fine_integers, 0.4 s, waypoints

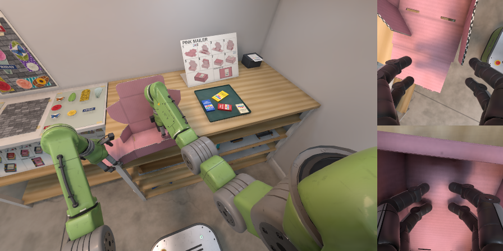R 609 -60 838, 0 0 -100, -98 -20 0, 28, tips 18 -23 147, 18 21 146, -18 20 146, -18 -22 146. L 511 190 882, 26 -19 -95, -93 -31 -19, 87, tips 18 52 147, 18 -51 147, -18 -52 147, -18 51 147. Base. Head -19 50. Camera 100 -24 1466, 61 -21 -76, -32 -95 0
60905,-5969,83751,-24301,19881,-11,2799,1839,-2307,14661,1842,2092,14641,-1842,2045,14633,-1842,-2150,14646,51098,18993,88159,-24905,18445,-5114,8712,1843,5163,14659,1842,-5149,14652,-1842,-5175,14668,-1842,5129,14668,0,0,0,-3293,8694

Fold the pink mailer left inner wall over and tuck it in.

60937,-6031,82472,-24403,19808,36,1324,1839,-1575,14404,1842,1028,14321,-1842,1027,14318,-1842,-1071,14337,57228,16029,87421,-24739,19994,-4630,8748,1843,5187,14657,1842,-5211,14646,-1842,-5240,14661,-1842,5183,14663,-2,2,2,-3277,8691
